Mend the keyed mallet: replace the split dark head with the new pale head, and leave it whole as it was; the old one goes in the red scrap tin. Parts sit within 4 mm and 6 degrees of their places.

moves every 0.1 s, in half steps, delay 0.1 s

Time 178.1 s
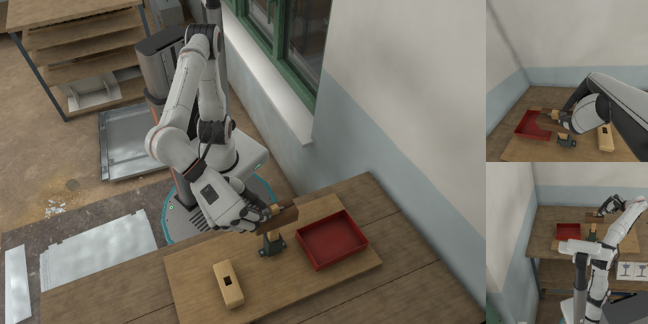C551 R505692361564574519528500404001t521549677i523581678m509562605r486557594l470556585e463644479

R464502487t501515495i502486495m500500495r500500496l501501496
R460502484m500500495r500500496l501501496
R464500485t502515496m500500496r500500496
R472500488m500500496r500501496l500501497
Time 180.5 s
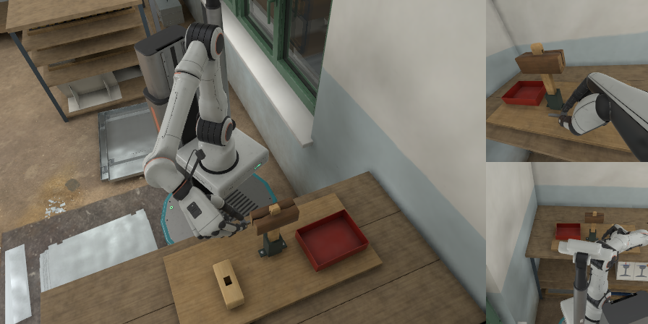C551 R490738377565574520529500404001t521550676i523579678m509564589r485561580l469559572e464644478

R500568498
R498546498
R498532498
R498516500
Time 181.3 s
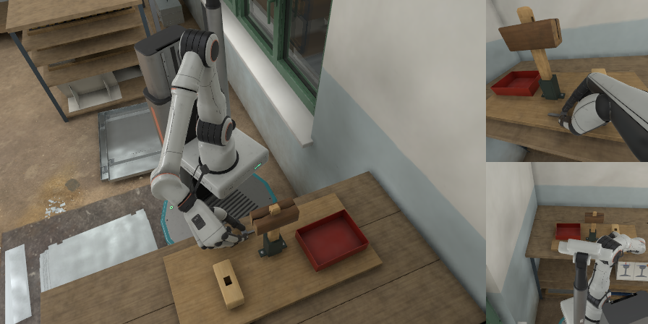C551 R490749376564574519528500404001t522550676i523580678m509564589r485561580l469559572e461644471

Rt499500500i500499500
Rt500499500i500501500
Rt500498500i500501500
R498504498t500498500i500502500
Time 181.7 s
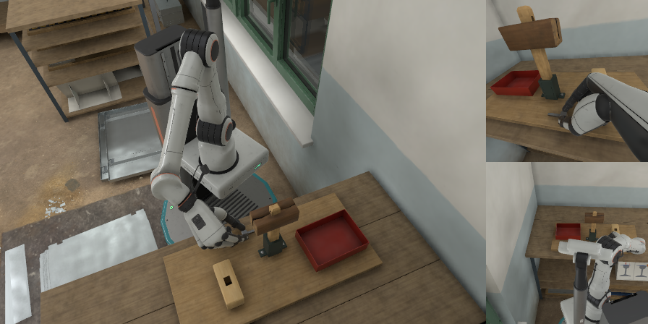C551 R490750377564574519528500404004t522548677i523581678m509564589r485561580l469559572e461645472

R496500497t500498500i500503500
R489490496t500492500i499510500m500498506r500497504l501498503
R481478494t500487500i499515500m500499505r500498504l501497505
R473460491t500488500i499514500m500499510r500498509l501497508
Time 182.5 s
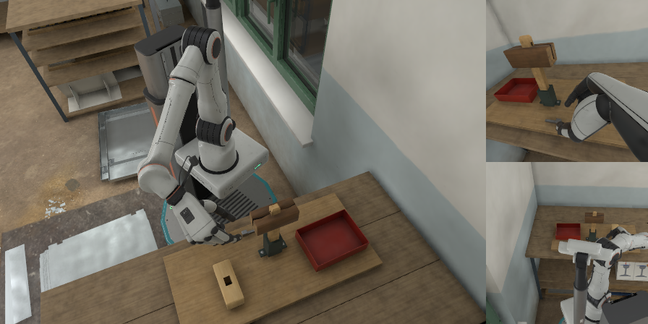C551 R483734374564574518528499404028t521533677i522600678m509563601r486559591l469556582e463644477

R487462495m499500503r500499502l501500502
R493482495m499500503r500499502
hold
Rm500499502
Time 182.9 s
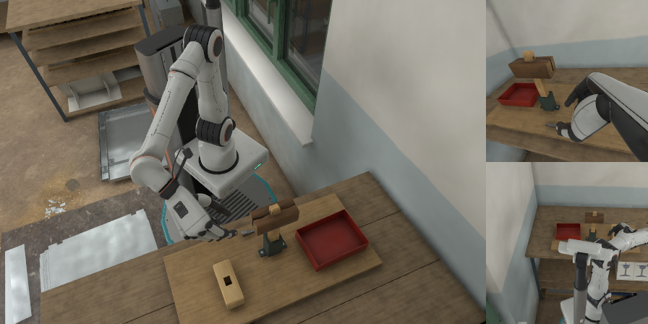C551 R481728374564574519528500404028t521532677i522600678m508562604r486558593l470556584e464644478

hold
Ri499500500m500500501
R498502500t500495501i500507501m500500506
Rt500481503i501518503m499507531
Rt500469502i504534501m497538560
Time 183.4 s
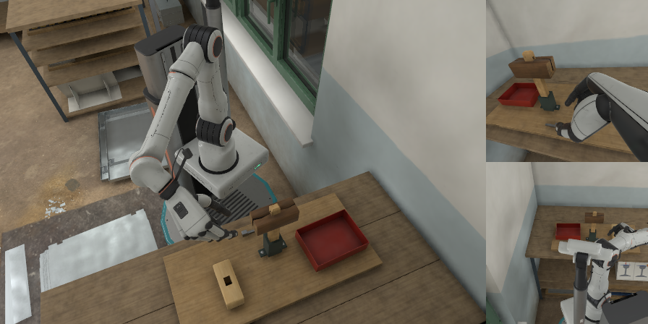C551 R481728374564574519528500404040t521525678i522610680m509561618r486558593l470556584e464644478

Rt500461497i510537497m498571560
Rt500472495i508525496m500569533
Ri507512497m504546508
Rt500495499i503504499m503521500
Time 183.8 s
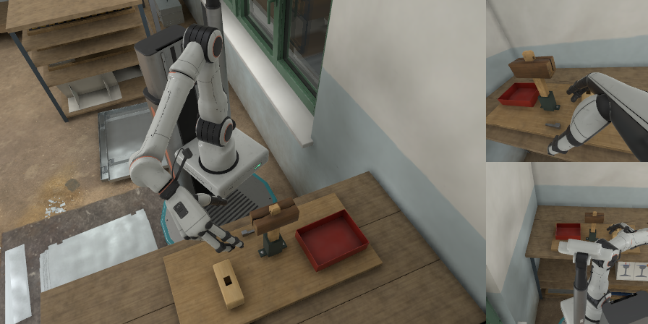C551 R481728374564574519528500404137t521486675i532647677m507640678r486558593l470556584e464644478

hold
Rm500503500
hold
R498500498t500503501i500493501m500497500
R500484498499500504500t500508501i500488501m500491500
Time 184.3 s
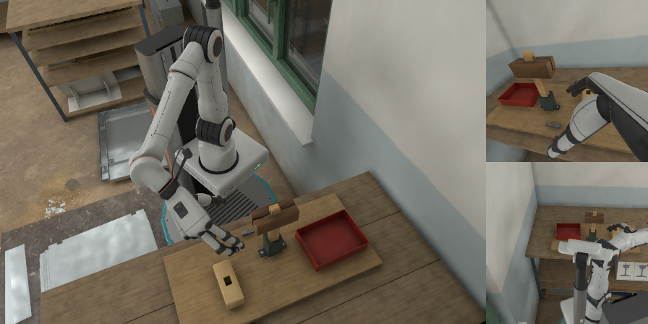C551 R481728374564574519528500404137t521484675i533648677m509649678r486558593l470556584e464644478

R500462500496498509500t500511501i500486501m500488500
R502436500495498515500t500512500i500488500m500488500
R502416498494498519500t500512500i500488500m500488500
R502400498491498525500t500512500i500489500m500488500
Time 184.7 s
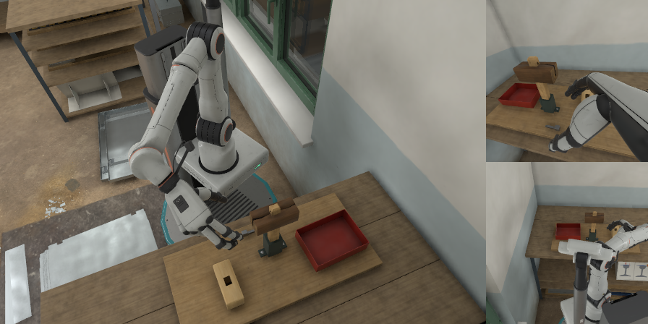C551 R482718374558580517529500404112t521499677i533630678m509634678r486558593l470556584e467645486

R506394499491498527500t500513500i500488500m500488500
R515392499490498529500t500512500i500495500m500488500
R525396497490498531500t500509500i500495500m500495500
R540410495490498533500t500503500m500495500
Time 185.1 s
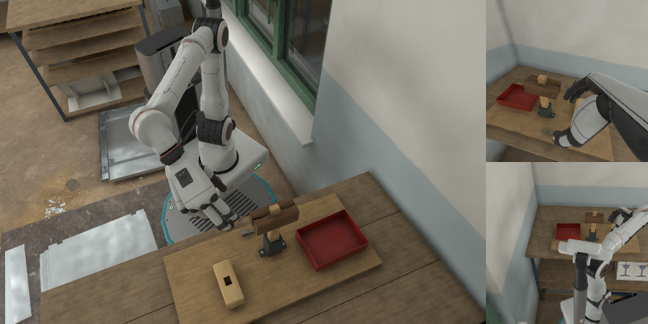C551 R483696374539591512530499405082t521515677i533618678m509618678r486558593l470556584e467646495

R550426493487498534500t500499500i501500500m500499500
R561448490487496534500t500504500i500498500m500496500r500500499l500500499
R569464489488496532500t500502500i500499500m500498500r500500501l500500501
R576482488488498530500t500504500i500497500m500498500r500499500l501500500
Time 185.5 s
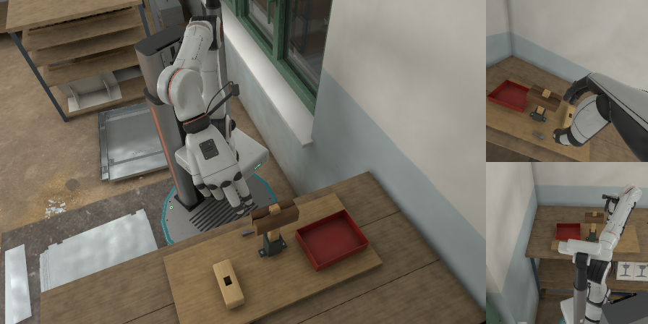C551 R494682372514599504532499405076t521518677i534615678m509615678r486558593l470556584e461647496

R578492489488498528500t500499500i500499500m501500500r500500501l501500501
R578502487488496530500m500501500
R574508488488496532500t500499500i500501500m500501500
R563510490488496532500
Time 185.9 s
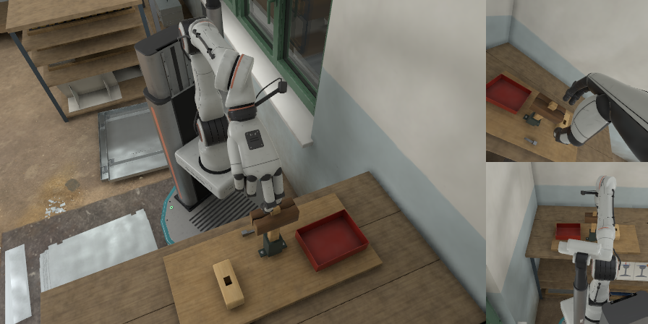C551 R510680370489599495534499406075t521518677i533614678m509615678r486557594l470556585e456646489

R553512492488496532500
R544516494487498534500
R535520497487498534500
R527520497489496535500m500499500
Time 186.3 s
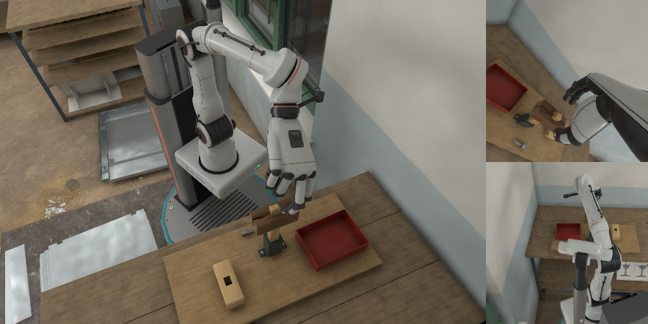C551 R520682368464592485535499406076t521518677i534615678m509615678r486557594l470556585e459645481

R519522498490496533500
R513522498490498529500
R506518501493498523500
R502512500497498516500
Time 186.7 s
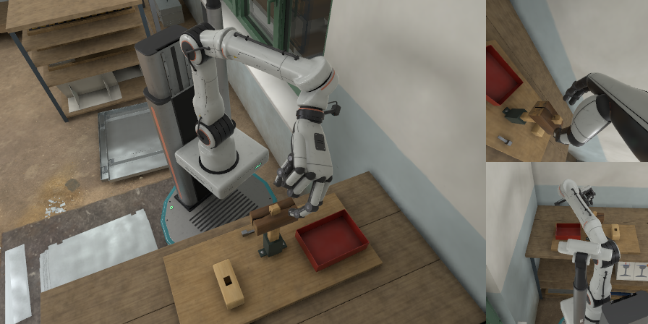C551 R523685368445580477537499407075t521518677i534615678m509614678r486557594l470556585e463644477

R498506500498500508500
hold
hold
hold
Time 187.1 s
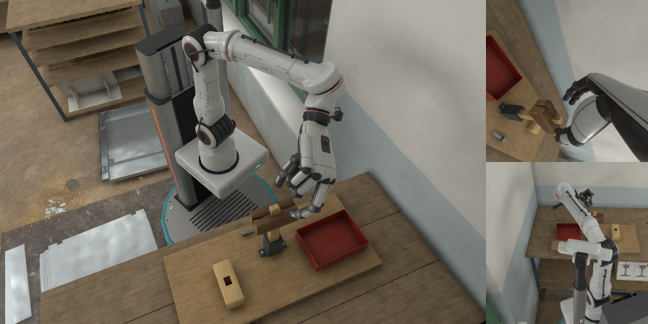C551 R523686368441577476538500407075t521518677i534615678m509614678r486557594l470556585e463644476

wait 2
R491516496
R483532491
R478544488500502500500
R474548487
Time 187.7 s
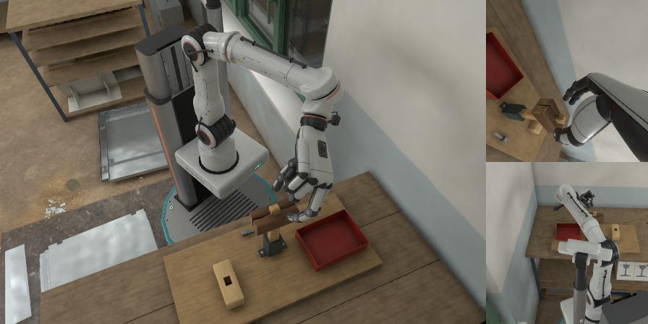C551 R521691366440577476537500407075t521518677i534615678m509614678r486557594l470556585e463644476

R474548489500502500500
R477542491
R481534492
R483526495
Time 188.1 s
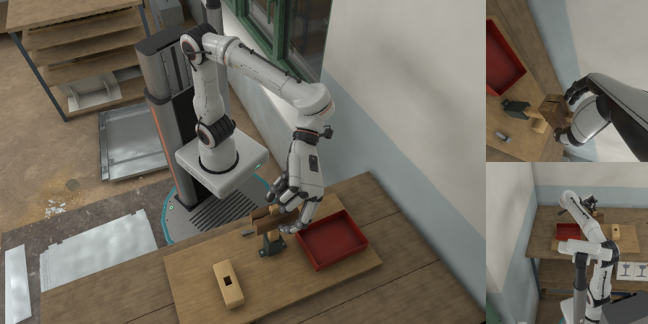C551 R516700364440577477536500407075t521518677i534615678m509614678r486557594l470556585e462644478

R490516498
R496506499
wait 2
Rt500505500i500495500m500495500
hold
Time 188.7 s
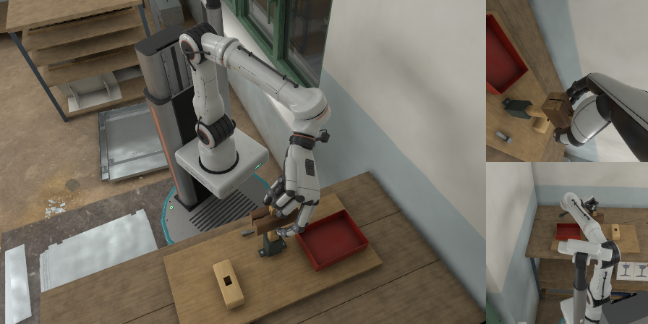C551 R515702364440577477536500407075t521518677i534614678m509614678r486557594l470556585e461644478

Rt500505500i500495500m500495500
Rt500504500i500495500m500495500
Rt500504500i500495500m500495500
Rt500504500i500495500m500495500
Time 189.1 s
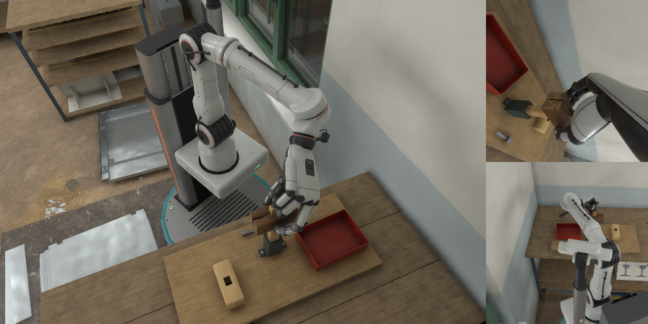C551 R515702364440577477536500407063t521524677i534608678m509607678r486557594l470556585e461644478

Rt500504500i500495500m500495500
Rt500504500i500495500m500495500
Rt500504500i500495500m500495500
Rt500499500i500495500m500495500
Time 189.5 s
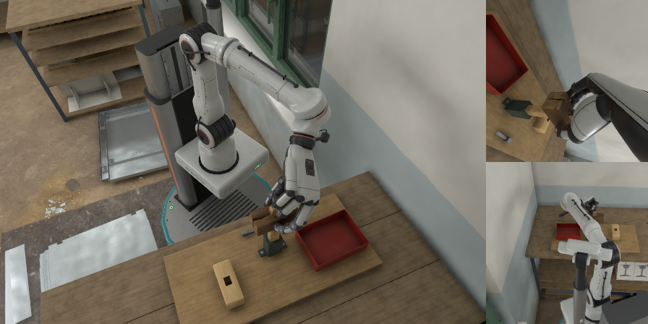C551 R515702364440577477536500407051t521529677i534600678m509600678r486557594l470556585e461644478

Rt500501500i500499500m500499500
Rt501511498i500497499m500497499r500500498l500500498
Rt501522496i499493498m500493497r500500496l500500496
Rt502527494i499488497m499489496r500500496l501500496
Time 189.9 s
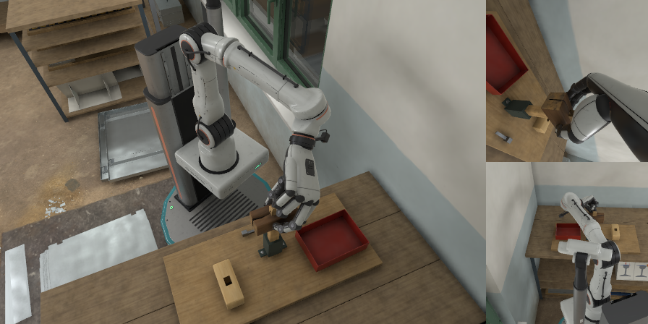C551 R515702364440577477536500407048t522530677i534599678m509599678r486557593l470556584e461644478

R496496497m499488496r500500496l501501496
R496484497t502526494i499487497m499487496r500500496l501501496
R498468498i498487497m500487496r500501496
R498454500r500501496l500501497
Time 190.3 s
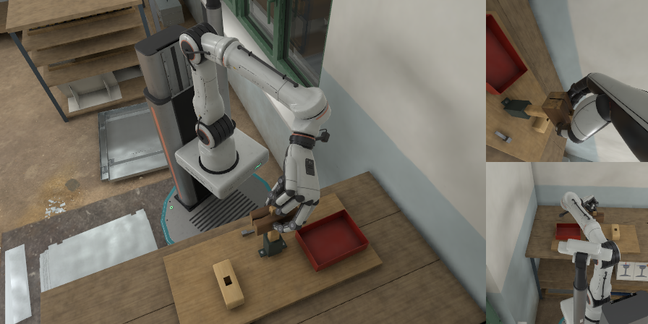C551 R515700364440577477536500407047t522531676i534598678m509599678r486557588l470557579e461644478

R498448500r500501496l500501497
R496452499
R496468499r500501496l500501497
R496486497
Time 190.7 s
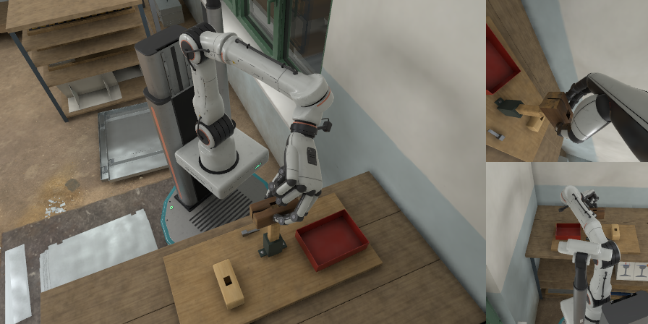C551 R515689364441577477536500407046t522531676i533598678m509598678r486558583l470558575e461644478

R498496498
Rt501526494r499502499l500501499
hold
hold
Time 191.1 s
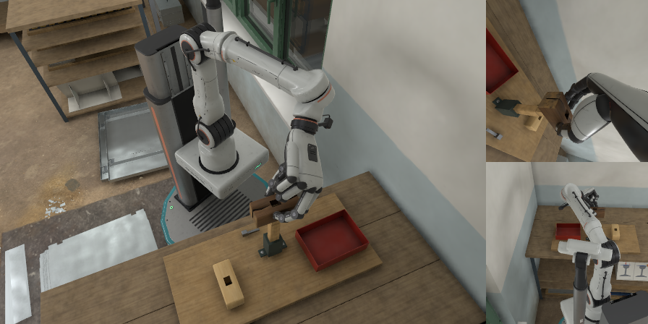C551 R515688364440577477536500407046t522531676i533598678m509598678r486560580l469560572e461644478

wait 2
R496484499
R496464499
R498444500
R506442501
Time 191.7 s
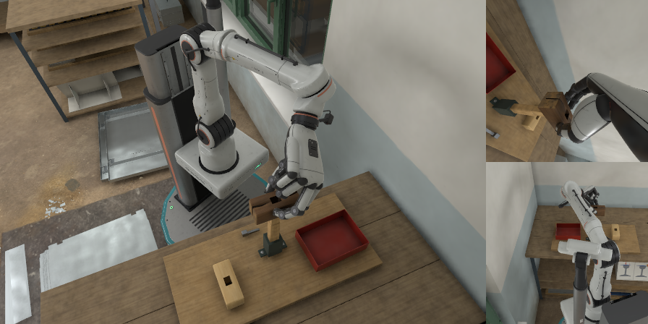C551 R515681364440577477536500407046t522531676i533598678m509598678r486560580l469560572e462644477

R538458505
R574480508500498500500
R598496511500496500500
R602504512500496500500
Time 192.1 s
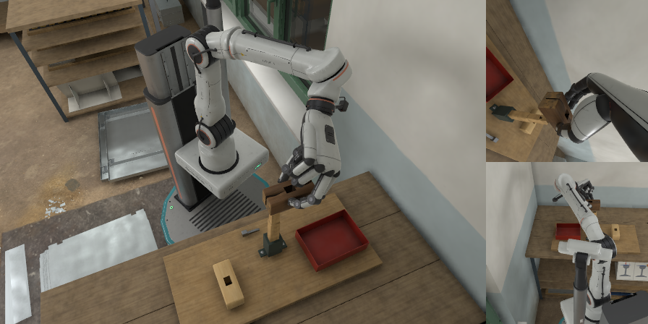C551 R529675366441577476538499407046t522531676i533598678m509598678r486560580l469560572e469645471

R597520513500496500500
R589538511
R572564508500498500500
R556586507
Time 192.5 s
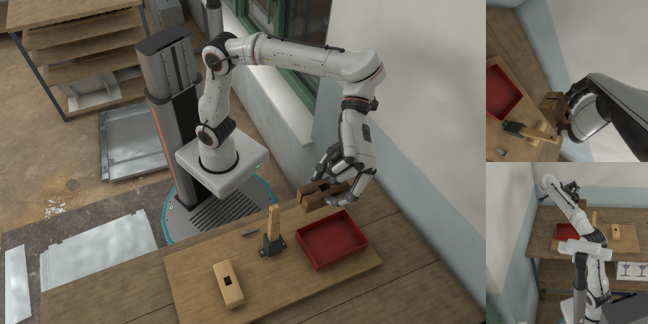C551 R549682369441577474539500408046t522531676i533598678m509598678r486560580l469560572e481647465

R538600505498498498500
R528604503498496498500
R520606502
R516606503
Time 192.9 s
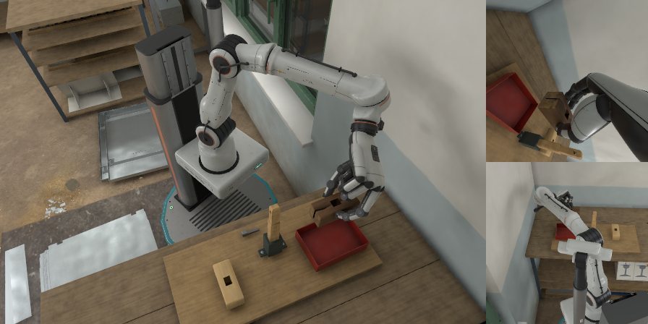C551 R557704370441576473541499409046t522531676i533598678m509598678r486560580l469560572e485648464

R514600503
R512590502500498498500
R508568502
R504548503
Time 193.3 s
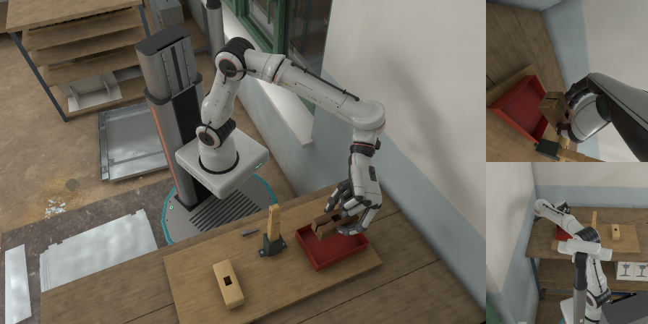C551 R560723370441576472541499409046t522531676i533598678m509598678r486560580l469560572e489649462

R500524500
R498508500
R498502500
hold
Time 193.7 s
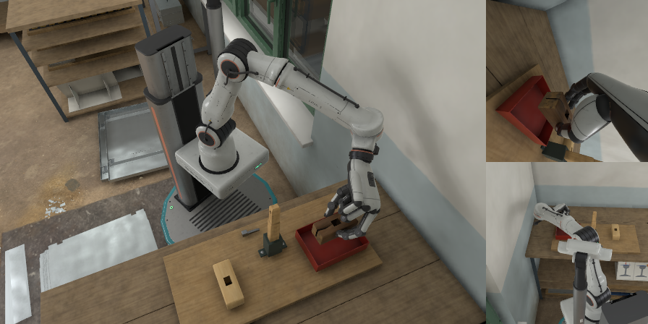C551 R560726370442577472541499409046t522531676i533598678m509598678r486560580l469560572e490650462

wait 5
R496498501
hold
hold
hold
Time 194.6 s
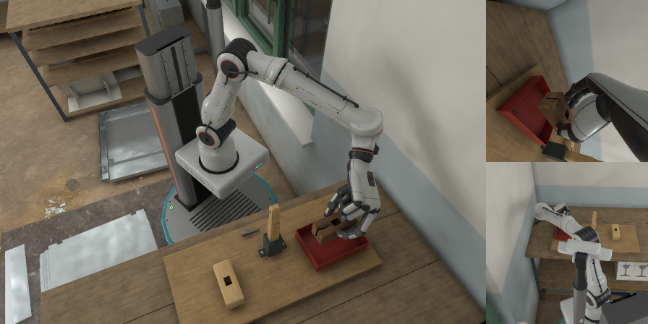C551 R560726370442577472541499409046t522531676i533598678m509598678r486560580l469560572e489649462

R496514499500500498500
R494528499
R494544499
R496554499
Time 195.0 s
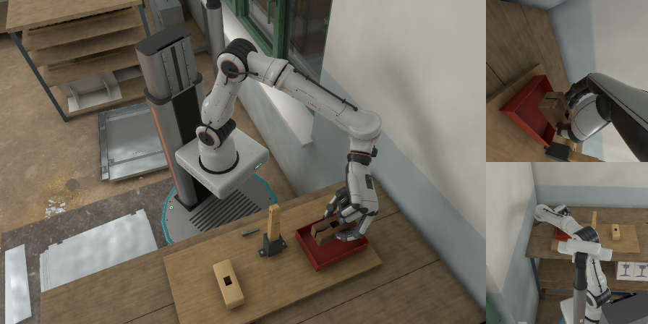C551 R560731370443577473541498409046t522531676i533598678m509598678r486560580l469560572e490650462

R496558499
R498550500
R498536500
R498524500
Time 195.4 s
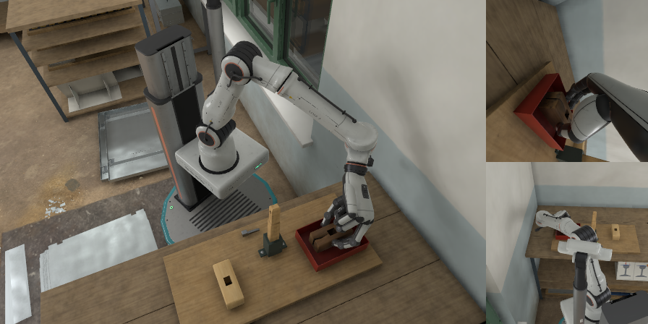C551 R560742370442577473541499409046t522531676i533598678m509598678r486560580l469560572e493651460

R498512502
hold
hold
hold
R496502499t501513498i500494499m499494498
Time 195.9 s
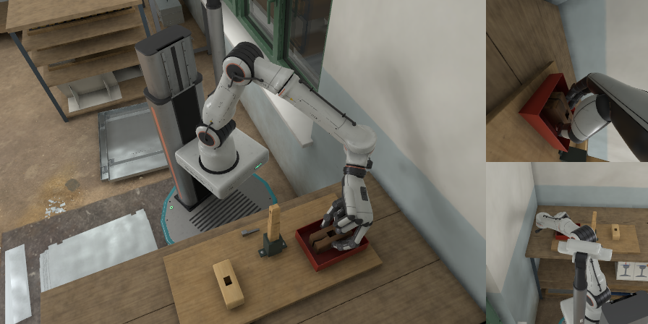C551 R560744370443577473541498409047t521531676i533598678m509598678r486560580l469560572e493651460

Rt501500500i500499500m500499500
Rt500499500i500501500m500501500
Rt500499500i500502500m500501500
Rt500499500i500502500m500502500
Rt500498500i500503500m500503500
Rt500496500i500505500m500506500r500499502l501497503
Rt500497500r500497509l500498504
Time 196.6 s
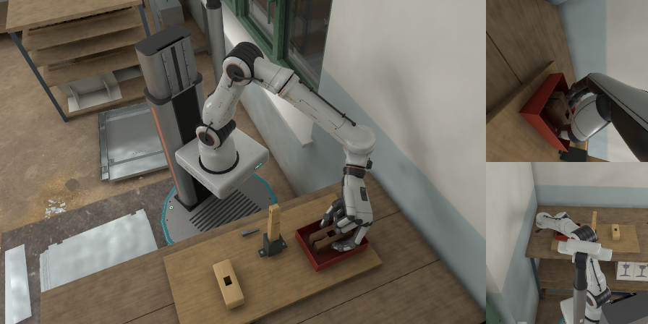C551 R560744370443577473541498409056t521526677i534603678m509604678r486560581l469559573e493651460

Rt501500500l501498508
Rt500501500i500501500r500499504l501499505
R498498500r500500503
R498482500r500500503l500500502
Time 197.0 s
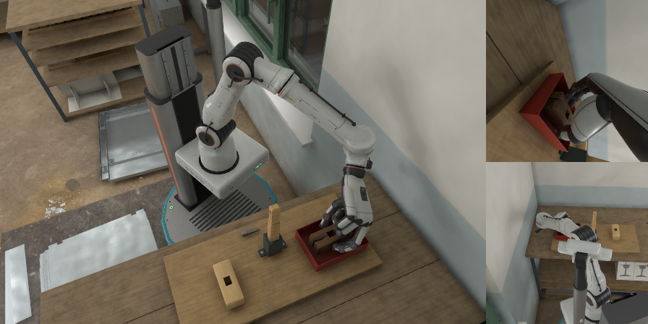C551 R560744370443577473541498409059t521526677i534606678m509607678r486557589l469556580e493651460

R496462499r500500503l500500502
R494438501498502498500r500500503l501500502
R486422499497504495500r500500503l501500502
R469410500496510489500
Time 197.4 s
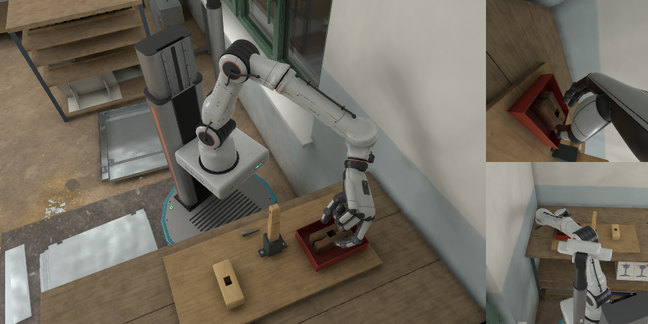C551 R559731370444578472540496409059t521526677i534606678m509607678r486557593l470556583e489649462

R449408502494518480500l500499502
R436410506490522476500
R429412507490524476500
R428410504490524476500
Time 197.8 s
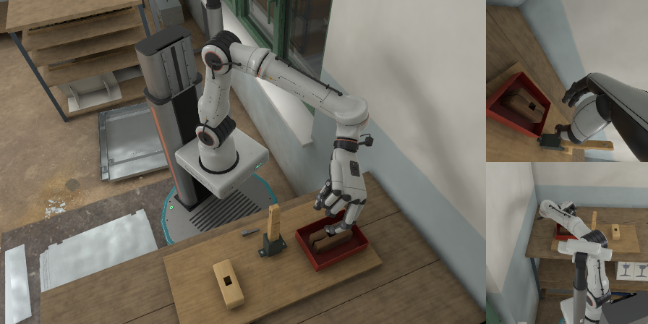C551 R547712371454585475525485404059t521526677i534606678m509607678r486557594l469555585e474645469

R428410504491524474500
R428412504491526474500
R428414504490526476500
R428418504489526475500
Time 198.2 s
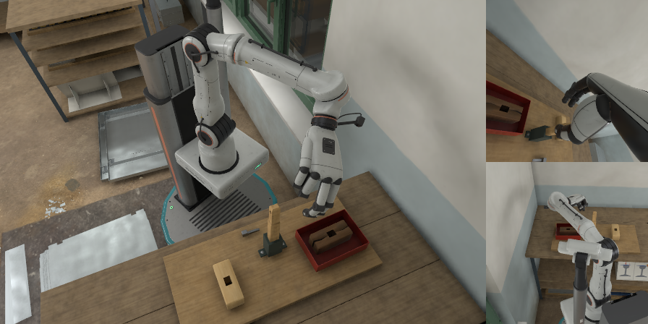C551 R533693372468591475503475403059t521526677i534606678m509607678r486557594l469555585e461644478

R430424503489526475500
R431438499490526476500
R432452495490524476500
R434468493490524476500
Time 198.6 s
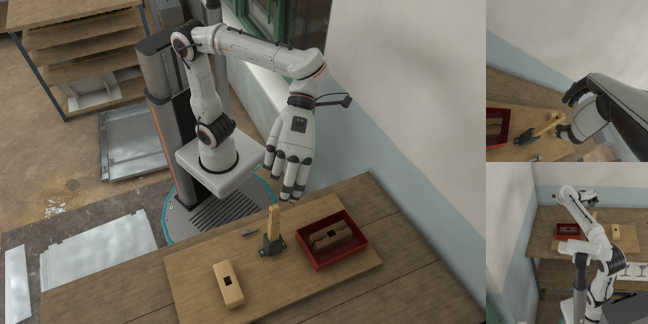C551 R520679372482595473480469407059t521526677i534606678m509607678r486557594l469555585e452645485

R435480489489526475500
R438498486489526475500
R440512482489526473500
R441526480491524474500
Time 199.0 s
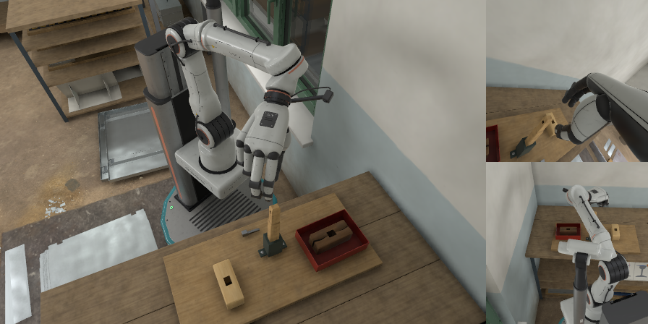C551 R507677370496594467457469415059t521526677i534606678m509607678r486557594l469555585e448647492

R443538477490524476500
R446554475489526475500
R447568471489526475500
R449580470489524473500
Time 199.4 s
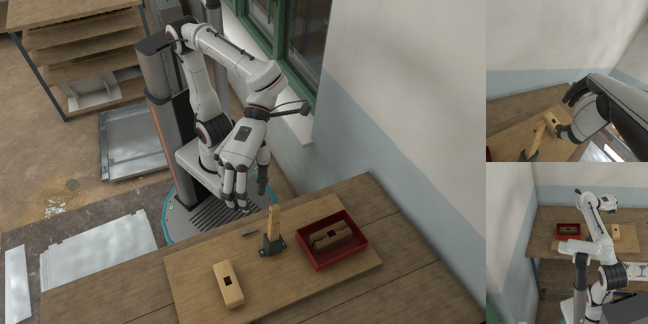C551 R496686364509591460437474427059t521526677i534606678m509607678r486557594l469555585e447649499

R450590466489524473500
R452596466489526475500
R452598466489526475500
R452598466489526475500
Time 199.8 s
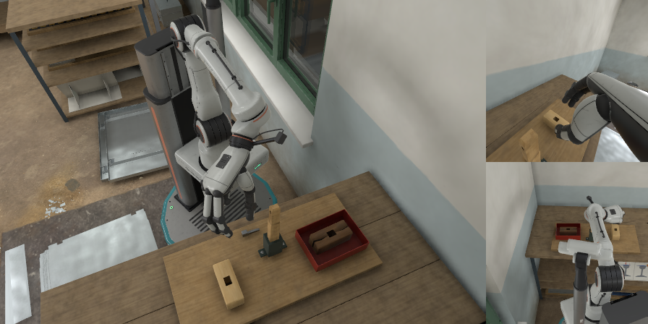C551 R487705357519585450420483442059t521526677i534606678m509607678r486557594l469555585e450649501

R451598468489526473500
R455594469490524476500
R461584472492520478500
R468566477493516484500
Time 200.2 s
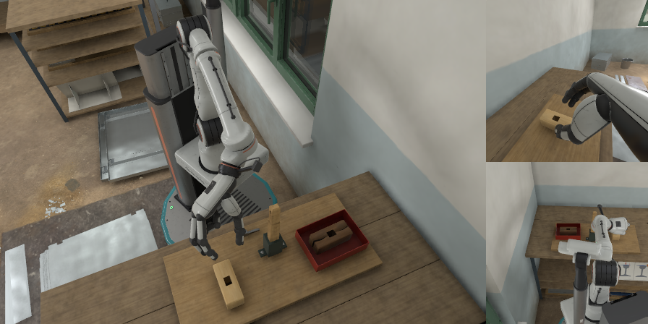C551 R478724350525577441410496457059t521526677i534606678m509607678r486557594l469555585e456647496

R478546486494512489500
R489526492497508495500
R495514495
hold
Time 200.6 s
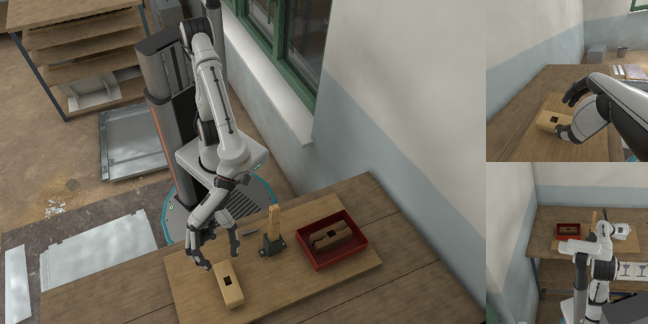C551 R475729347525574437407500462059t521526677i534606678m509607678r486557594l469555585e458646493

hold
hold
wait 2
R498502500500500498500
R498506498t500498500i500503500m500502500
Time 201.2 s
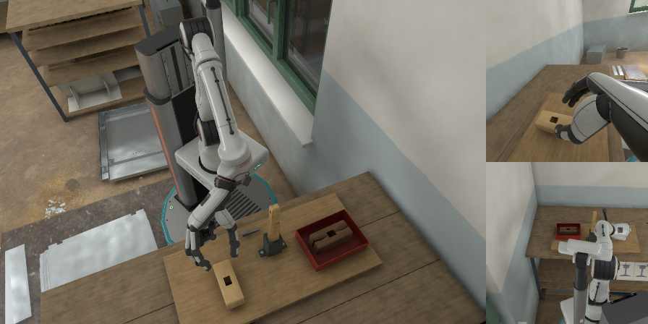C551 R475729347525574438407500463059t521526677i534606678m509607678r486557594l469555585e458646492

R499516494t500492500i500508500m500508500
R501530486
R502546480
R505556476500502500500
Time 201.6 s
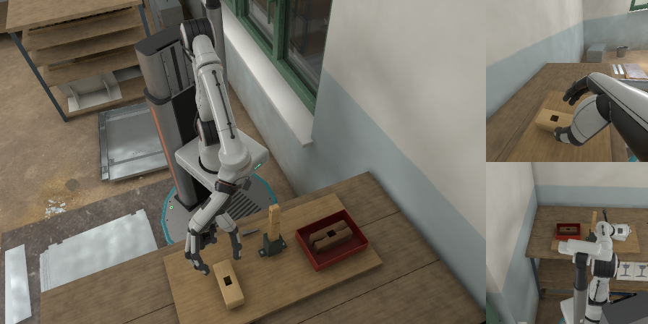C551 R476735345526574438407501462074t521519677i534614678m509614678r486557594l469555585e460645487

R505554476i500501500
R507546477
R506536481
R505528487
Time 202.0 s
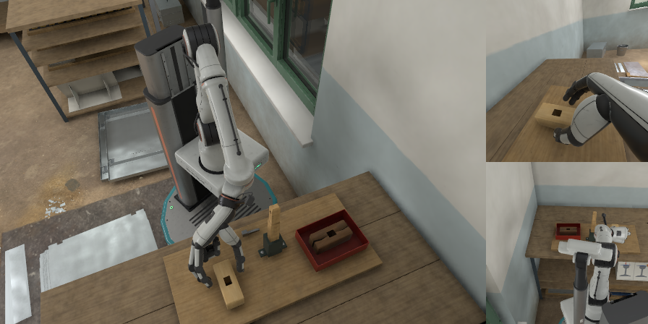C551 R477745340525574438407500463075t521518677i534614678m509615678r486557594l469555585e463644477

R502516492
R499508496
hold
hold
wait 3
